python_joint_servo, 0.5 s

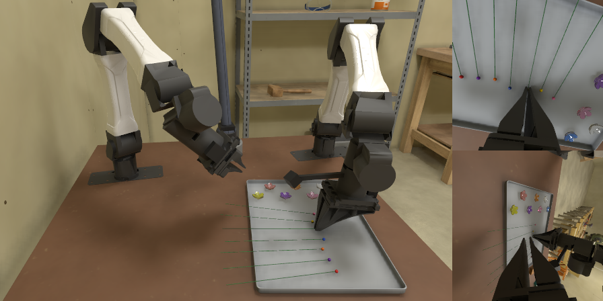R joints 29 -1 121 29 53 33, 287 -35 114, 7 73 -68, -13 69 71, 9. L joints 20 25 100 53 83 100, 399 108 15, -1 -13 -99, -99 17 -2, 4. Camera 881 -198 449, -88 20 -43, 22 98 0
right.servo_j([0.505, -0.018, 2.105, 0.514, 0.924, 0.584])
right.gripper.move(0.009)
left.servo_j([0.350, 0.438, 1.747, 0.918, 1.448, 1.749])
left.gripper.move(0.004)

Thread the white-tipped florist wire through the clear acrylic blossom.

left.servo_j([0.350, 0.420, 1.693, 1.006, 1.448, 1.749])
left.gripper.move(0.000)
